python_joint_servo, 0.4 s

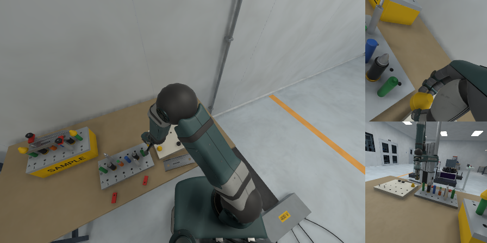R joints -47 42 120 -19 -1, 398 383 131, 1 -1 -100, 67 74 0, 27, tips 14 25 124, 24 68 125, 6 67 125. Torso joints 776. Base. Head 0 54. Camera 13 173 898, 59 0 -81, 0 -100 0
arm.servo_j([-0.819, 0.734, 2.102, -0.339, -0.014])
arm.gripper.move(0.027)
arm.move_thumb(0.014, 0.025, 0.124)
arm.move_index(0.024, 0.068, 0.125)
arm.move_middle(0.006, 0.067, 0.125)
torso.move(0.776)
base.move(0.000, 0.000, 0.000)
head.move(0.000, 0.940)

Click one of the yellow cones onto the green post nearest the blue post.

arm.servo_j([-0.926, 0.770, 2.020, -0.291, -0.003])
arm.gripper.move(0.012)
arm.move_thumb(0.017, 0.055, 0.113)
arm.move_index(0.022, 0.054, 0.121)
arm.move_middle(0.006, 0.052, 0.119)
